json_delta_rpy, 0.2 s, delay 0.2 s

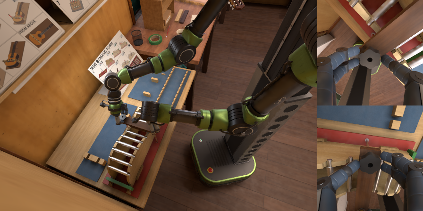R 670 -56 1018, -2 -7 -100, -31 -95 7, 35, tips 0 -26 144, 12 26 147, -12 26 147. L 521 34 1019, -2 6 -100, 21 -98 -6, 37, tips 0 27 144, 12 -26 146, -12 -26 146. Base. Camera 483 480 1846, -1 -56 -83, -98 17 -10

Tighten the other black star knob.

{"right": {"position": {"x": -0.2, "y": 0.2, "z": 0.0}, "rotation": {"roll": 0.4, "pitch": 0.1, "yaw": 7.4}, "grip": 0.10, "thumb": {"thumb_x": 0.0, "thumb_y": 5.5, "thumb_z": -1.9}, "index": {"index_x": 0.0, "index_y": -4.4, "index_z": -1.1}, "middle": {"middle_x": 0.0, "middle_y": -5.0, "middle_z": -1.6}}, "left": {"position": {"x": 0.3, "y": 0.0, "z": 0.4}, "rotation": {"roll": -0.3, "pitch": -0.1, "yaw": 7.4}, "grip": 0.24, "thumb": {"thumb_x": 0.0, "thumb_y": 0.8, "thumb_z": -0.6}, "index": {"index_x": 0.0, "index_y": 1.4, "index_z": 0.0}, "middle": {"middle_x": 0.0, "middle_y": 1.3, "middle_z": 0.0}}}
